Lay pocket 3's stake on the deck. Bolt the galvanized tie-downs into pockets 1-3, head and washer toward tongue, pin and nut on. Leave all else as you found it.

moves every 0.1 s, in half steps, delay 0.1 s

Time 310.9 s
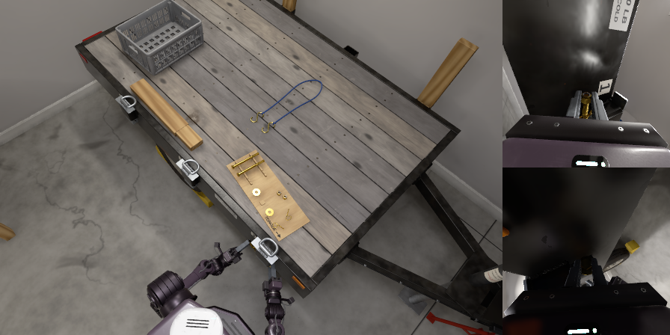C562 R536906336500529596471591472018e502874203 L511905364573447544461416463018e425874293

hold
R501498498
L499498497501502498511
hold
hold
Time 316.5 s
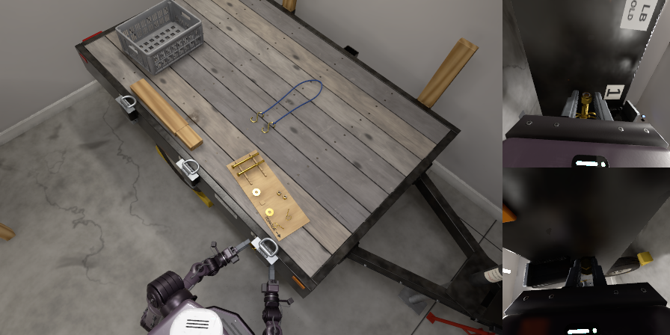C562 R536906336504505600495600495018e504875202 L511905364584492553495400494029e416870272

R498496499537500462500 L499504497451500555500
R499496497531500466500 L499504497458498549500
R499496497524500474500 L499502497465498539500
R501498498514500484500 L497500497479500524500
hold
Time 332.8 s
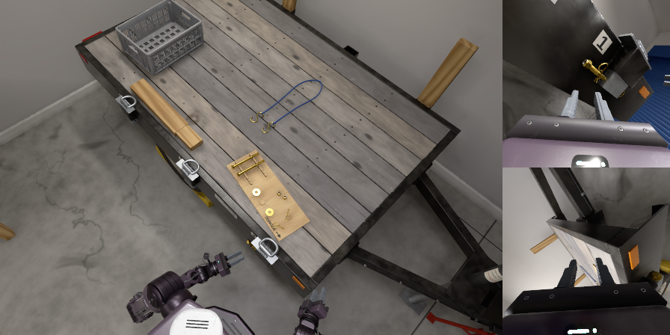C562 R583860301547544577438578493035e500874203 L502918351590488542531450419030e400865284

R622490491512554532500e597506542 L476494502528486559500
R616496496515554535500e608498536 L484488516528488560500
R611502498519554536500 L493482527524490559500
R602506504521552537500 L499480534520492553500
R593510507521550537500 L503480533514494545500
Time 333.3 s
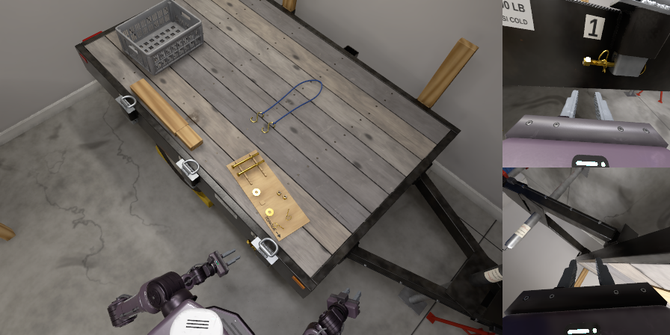C562 R616857299565554554424553538035e524874218 L496916354580526554556498417030e388856281

R585512511523548538500 L503484527510496533500
R579512511525546538500 L503490516506498519500
R566510512524540534500 L502494507503498510500
R551508511521532526500
R536506506514522520500
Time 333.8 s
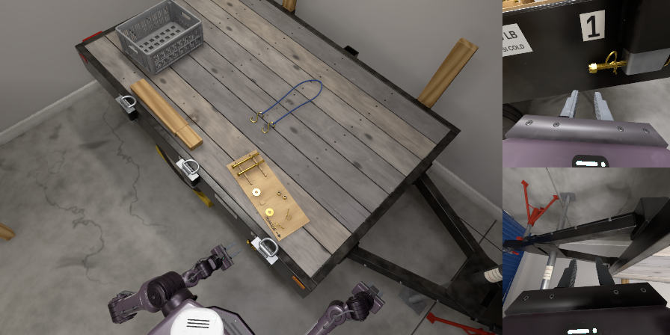C562 R639860303563567540438513577035e541865236 L497913360569541559556521420030e388856283

R522504503509514511500
R510502501
R503500499500502500500
R499496497500500500500
hold
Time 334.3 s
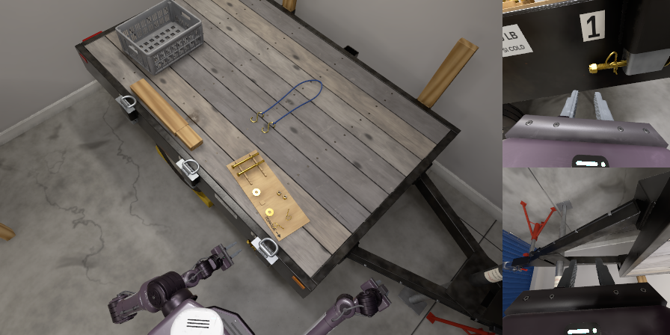C562 R645861304560571537447501585035e545860241 L497913360569541560557521420030e388856283

hold
R500500500 B500502500
B499507500
B498513500
B497519500
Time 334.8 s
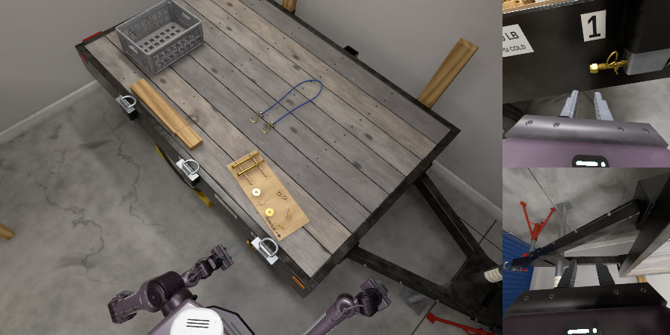C562 R644861305560571537447500584035e544860242 L496913360569542560557521420030e387856284

B496525500
L497500501 B496530500
B495535500
B494540500
B493545500
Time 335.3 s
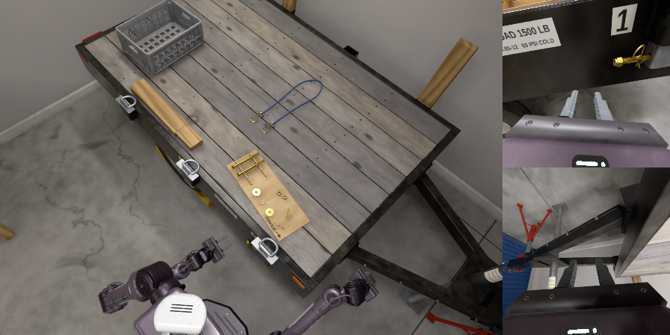C562 R633861314560571537446501584035e532860251 L485913370569541560557521420030e375856293

B493549501
B492553501
B492556500
B491559500
B491563500
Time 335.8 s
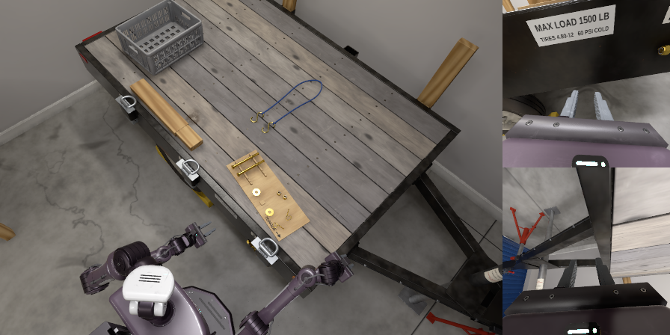C562 R610861333560571538446501584035e510860269 L462913388569541560557521420030e353856311

B490566500
B490567500
B490568501
B490570501
B489571500
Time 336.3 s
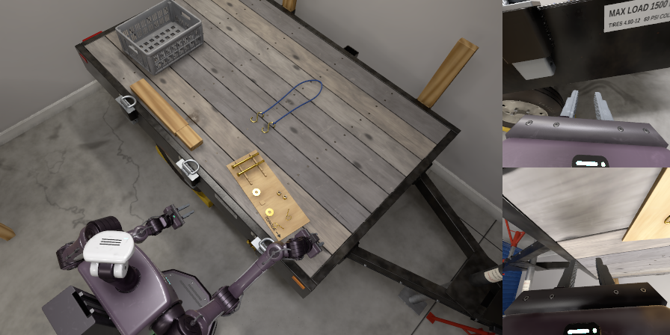C562 R581861356560571538446501584035e481860293 L433913412569541560557521420030e324856335

B489571500
B490570500
B490569500
B490568500
B490567501
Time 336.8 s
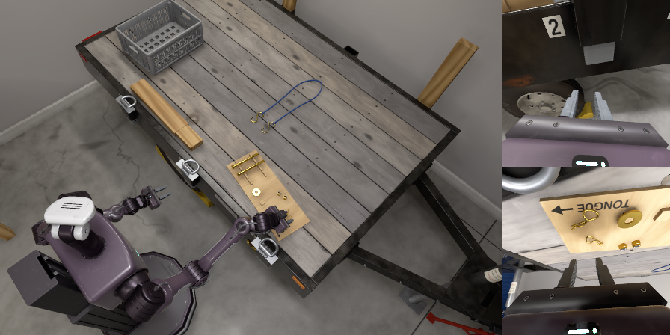C562 R550861382560571538446501584035e450860318 L402913437569541560557521420030e293856360

B490565501
R499498497 B491562500
B492558500
B492554500
B492551500
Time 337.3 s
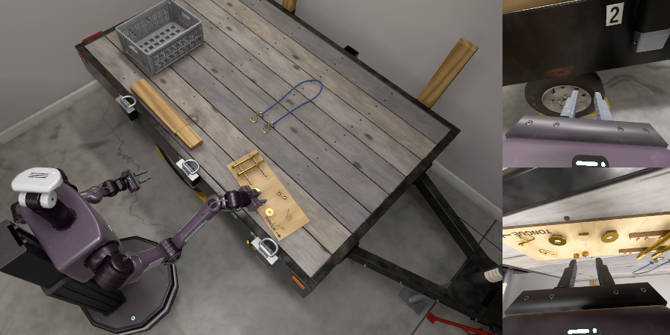C562 R522861405560571538446501584035e422860341 L374913460569541560557521420030e265856382

B493547500
B494543500
B494538500
B495533500
B496528501
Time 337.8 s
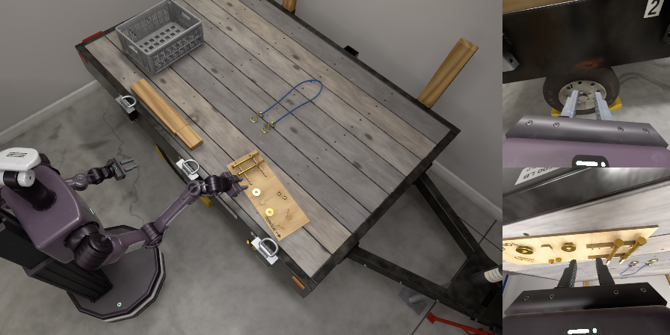C562 R502861421560571538446501584035e402860357 L353913476569541560557521420030e245856399

B497522500
L501498498 B497516500
B498510500
B499505500
hold
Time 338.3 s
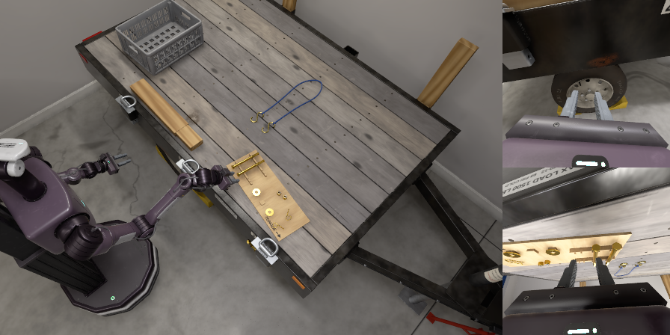C562 R493861428560571538446501584035e393860364 L344913483568541560557521421030e236856406

hold
hold
hold
R498506506
R499516515e492494516
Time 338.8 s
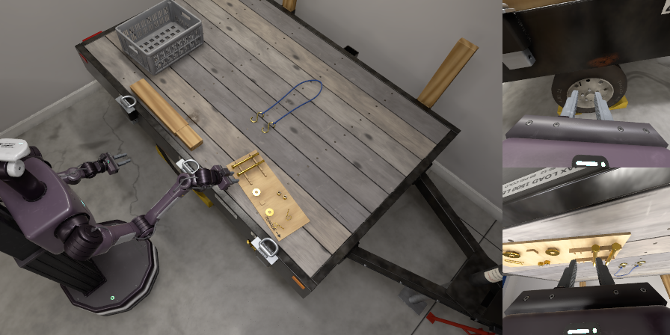C562 R493861428560571538446501584035e393860364 L344913483568541560557521421030e236856406

R500528525e484492528
R499536534
R505536529
R512528519
R512520513502500501500
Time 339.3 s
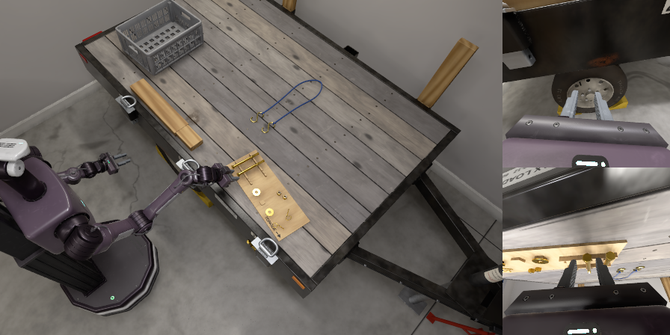C562 R493869435560571538446501584035e390858370 L344913483568541560557521421030e235856406

R511514506
R506506502
hold
hold
hold
hold
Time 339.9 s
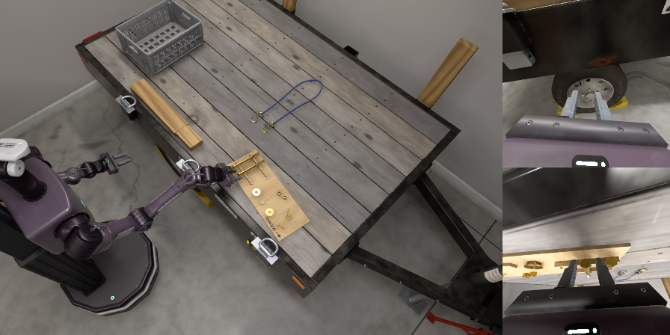C562 R496873437560571538446500584035e390857372 L344913483568541560557521421030e235856406

R499500497
R499500496
hold
hold
hold
R499498497500500500465
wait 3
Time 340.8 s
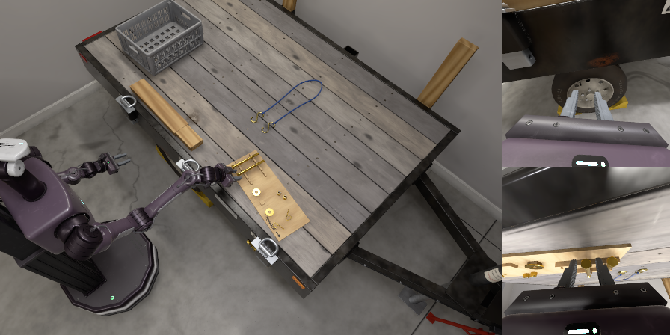C562 R496873437560571538446500584035e390857372 L344913483568541560557521421030e235856406

hold
hold
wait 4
R501488498
R501476498
R500458500
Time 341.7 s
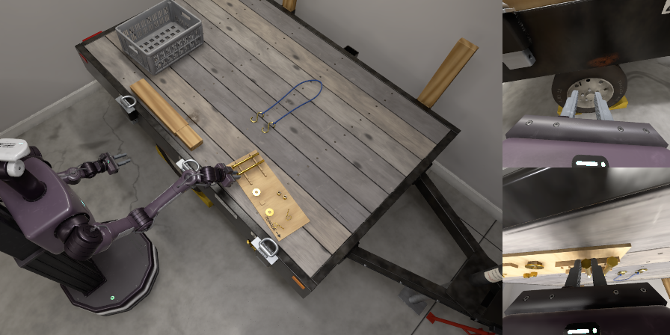C562 R495872437559571538446500584018e390857372 L344913483568541560557521421030e235856406

R499448497
R499454497
R499468497
R498484499
hold
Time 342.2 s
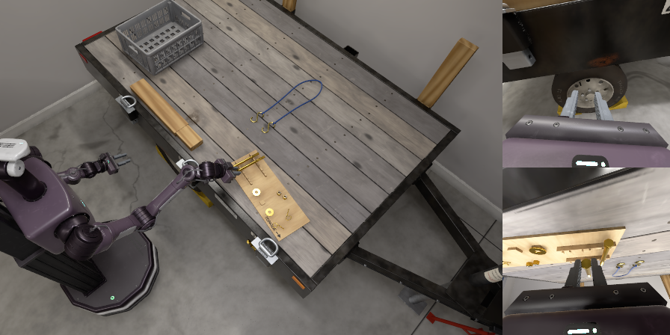C562 R496862437559571538446500584018e394854372 L344913483568541560557521421030e235856406

hold
hold
R499492497e502494494 L501492498e502494501
R499480497e502484494 L501480498e502484501
R501468498e500470500 L499468497e502472501
R498458499e499460502 L498460499e501464503
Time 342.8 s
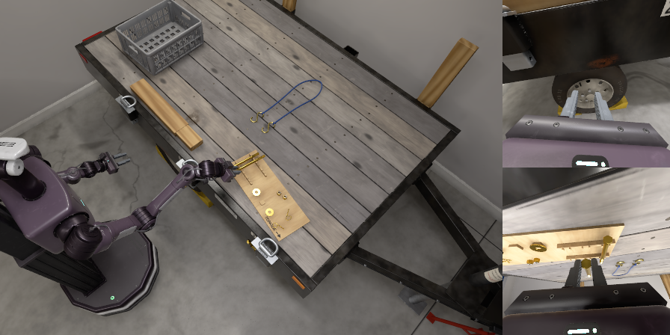C562 R496860437559571538446500584018e395853371 L345911483568541560557521421030e236854406

R499448497501500498500e501456503 L498452499e499458502
R499446497e503456503 L498448499e499458502
R499452497e501458503 L499454497e499460502
R499458497e499458502 L501458498e502462501
R499458497e499458502 L501460498e504462501
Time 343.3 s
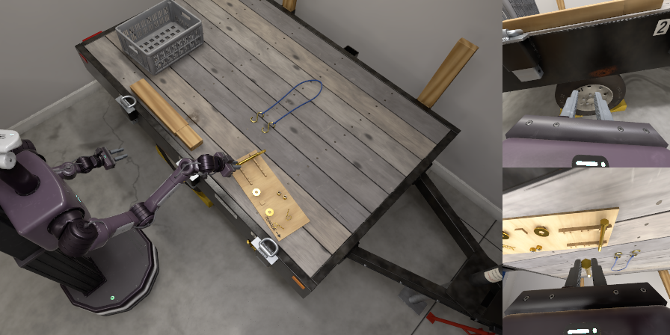C562 R496846437560571538446500584018e395839372 L344897483568542560557521420030e235840406

R498458499e499458502 L500458500e504462501
R498458499e499458502 L500458500e501462503
R499458497e499458502 L498458499e501462503
R499454497e501458503 L499456497e502462501
R499456497e502458501 L499458497e502462501
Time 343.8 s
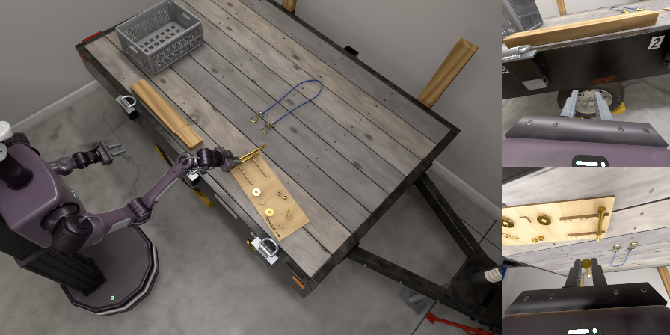C562 R496836437560571538446500584018e395830372 L344887483568541560557521421030e235831406

R499458497e500458500 L501460498e503462503
R499458497e499458502 L501460498e503462503
R499456497e499458502 L498456499e502462501
R499460497e499460502 L498460499e502462501
R499470497e495462502 L499470497e506466502
